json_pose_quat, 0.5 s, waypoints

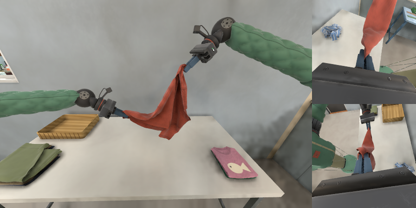R 643 -133 1399, -15 69 -71, 98 21 0, 3. L 636 163 1160, 15 -83 -54, -98 -18 0, 3. Base. Head 0 25. Camera 153 1 1458, 90 0 -43, 0 -100 0
{"right": {"position": [0.643, -0.133, 1.399], "rotation": [0.298, -0.580, -0.719, -0.242], "gripper": 0.003}, "left": {"position": [0.636, 0.163, 1.160], "rotation": [0.307, 0.674, -0.564, 0.366], "gripper": 0.003}, "base": [0.000, 0.000, 0.000], "head": [0.001, 0.438]}

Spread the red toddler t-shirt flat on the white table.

{"right": {"position": [0.647, -0.080, 1.439], "rotation": [0.328, -0.525, -0.751, -0.229], "gripper": 0.001}, "left": {"position": [0.630, 0.099, 1.091], "rotation": [0.356, 0.640, -0.535, 0.422], "gripper": 0.004}}
